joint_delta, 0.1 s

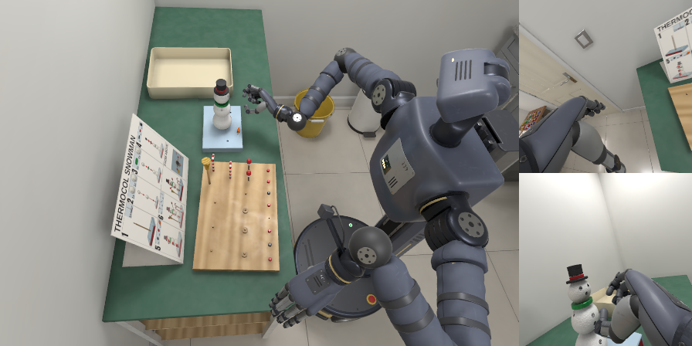R joints 12 72 -49 121 -41 -86 160, 512 -441 171, 93 -14 -33, 7 -83 56, 14, tips 17 27 106, 17 68 108, 6 43 74, -10 40 66, -21 39 60. L joints 97 69 -66 124 73 -104 70, 462 316 349, 0 0 -100, -92 -38 0, 96, tips 15 12 123, 21 -106 124, 4 -106 125, -13 -107 122, -28 -104 102. Torso joints 690. Base. Camera 619 469 1090, -12 -53 -84, -99 11 7

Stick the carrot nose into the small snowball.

R507528492515535535420501t500500500i500500500m500500500r501500500l501500500 B500500500
